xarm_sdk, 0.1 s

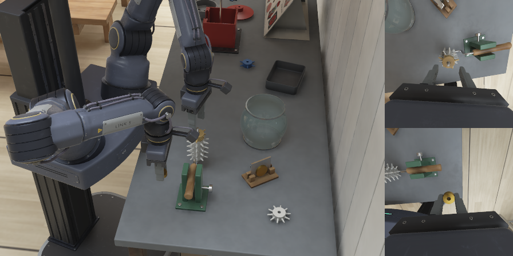R 358 -183 215, 0 0 -100, 28 -96 0, 27. L 352 60 197, 0 0 -100, 0 -100 0, 52. Base. Camera 854 -1061 1250, -31 68 -66, 91 41 -1
right.set_servo_cartesian([357.9, -183.3, 215.0, -180.0, 0.1, 16.5])
right.set_gripper_position(208)
left.set_servo_cartesian([352.0, 60.4, 197.1, -179.9, 0.0, -0.1])
left.set_gripper_position(401)
base.move(0.0, 0.0, 0.0)

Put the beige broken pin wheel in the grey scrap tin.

right.set_servo_cartesian([358.2, -183.3, 215.3, -179.9, 0.0, 16.3])
right.set_gripper_position(107)
left.set_servo_cartesian([352.6, 60.6, 192.5, -180.1, -0.1, -0.1])
